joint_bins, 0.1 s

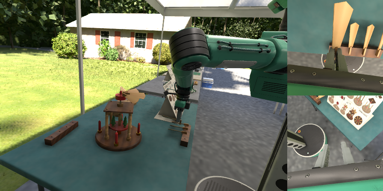R joints 108 109 -92 117 125 -87 -60, 362 -486 427, 20 59 -78, 95 -32 1, 28. L joints 91 57 -123 128 69 -65 85, 412 263 147, 1 0 -100, 18 -98 0, 5. Torso joints 704. Base. Camera 135 1022 515, 55 -78 -30, -80 -59 8

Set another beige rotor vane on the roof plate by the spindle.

128 128 128 128 128 128 128 66 135 130 133 124 140 123 112 0 128 128 128 128
